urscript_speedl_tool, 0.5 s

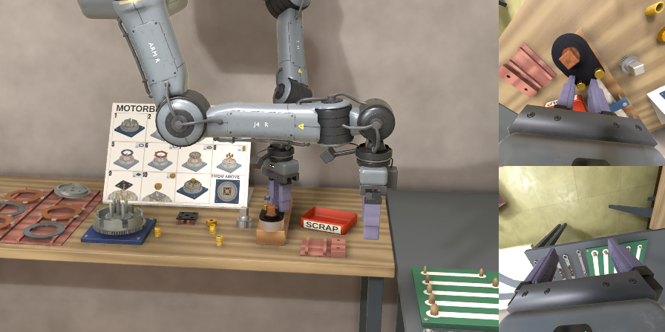R 236 558 1451, 0 100 0, 11 0 99, 94. L 80 690 1928, 0 100 0, -57 0 82, 27. Base. Camera 775, 0 29 96, 100 0 0

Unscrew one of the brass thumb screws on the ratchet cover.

speedl(in_tool([0.000, 0.000, 0.000, 0.00, 0.00, 0.00]), a=5) # right
rq_move(0) # right
speedl(in_tool([0.000, 0.000, 0.000, 0.00, 0.00, 0.00]), a=5) # left
rq_move(249) # left
set_base([0.000, 0.000, 0.000])
